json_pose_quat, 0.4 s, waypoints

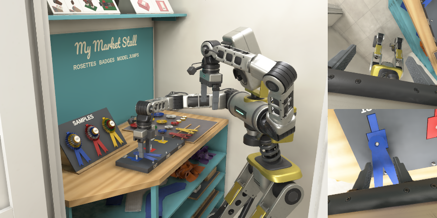R 538 -53 924, 0 0 -100, -67 -75 0, 46. L 313 135 1192, 0 0 -100, 0 -100 0, 110. Base. Camera 789 1346 1533, -23 -93 -27, -97 24 0
{"right": {"position": [0.538, -0.053, 0.924], "rotation": [0.001, 0.934, -0.356, 0.001], "gripper": 0.046}, "left": {"position": [0.313, 0.135, 1.192], "rotation": [0.001, 1.000, 0.000, 0.000], "gripper": 0.110}, "base": [0.000, 0.000, 0.000]}

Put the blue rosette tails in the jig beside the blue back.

{"right": {"position": [0.538, -0.053, 0.902], "rotation": [-0.001, 0.936, -0.353, 0.002], "gripper": 0.045}, "left": {"position": [0.314, 0.135, 1.192]}, "base": [-0.001, 0.000, 0.000]}
